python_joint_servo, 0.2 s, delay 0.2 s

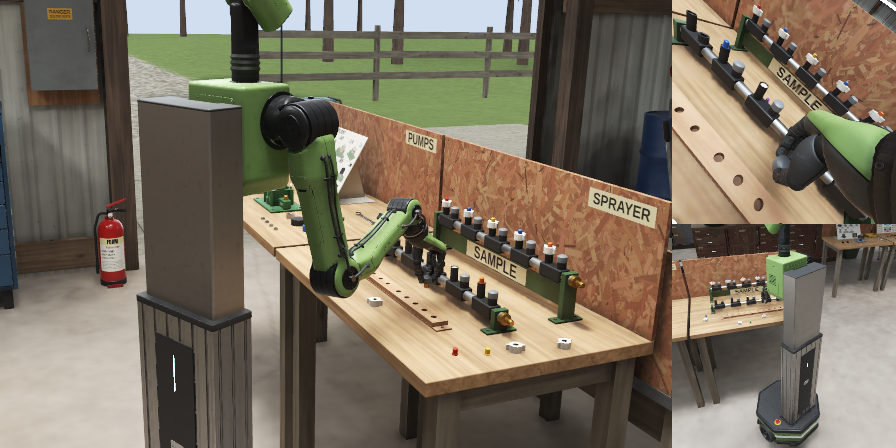R joints 3 7 113 -79 12, 489 -206 79, 0 0 -100, 98 -18 0, 17, tips 15 31 124, 23 63 125, 6 64 125, -10 43 56. Torso joints 810. Base. Camera -1116 -1271 743, 73 63 -27, 66 -75 2
arm.servo_j([0.045, 0.128, 1.976, -1.385, 0.213])
arm.gripper.move(0.017)
arm.move_thumb(0.015, 0.031, 0.124)
arm.move_index(0.023, 0.063, 0.125)
arm.move_middle(0.006, 0.064, 0.125)
arm.move_ring(-0.010, 0.043, 0.056)
torso.move(0.810)
base.move(0.000, 0.000, 0.000)

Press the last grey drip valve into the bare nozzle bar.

arm.servo_j([0.046, 0.127, 1.974, -1.384, 0.213])
arm.gripper.move(0.002)
arm.move_thumb(0.017, 0.051, 0.117)
arm.move_index(0.023, 0.053, 0.122)
arm.move_middle(0.006, 0.055, 0.121)
arm.move_ring(-0.010, 0.042, 0.057)
base.move(-0.005, 0.000, 0.136)
